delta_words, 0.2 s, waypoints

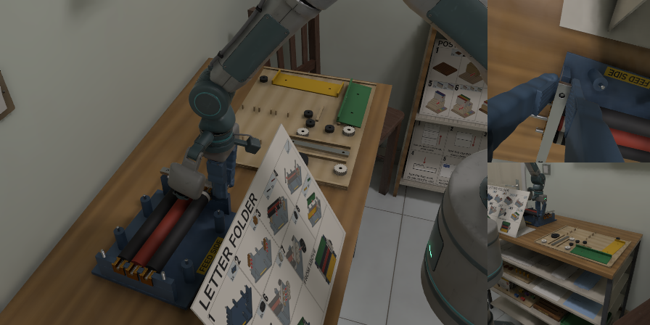R -69 731 760, 0 100 0, -39 0 -92, 15. Base. Camera 816, -2 65 76, 100 3 0

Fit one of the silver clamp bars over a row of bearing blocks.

R down 1 tipaway 0 close 15
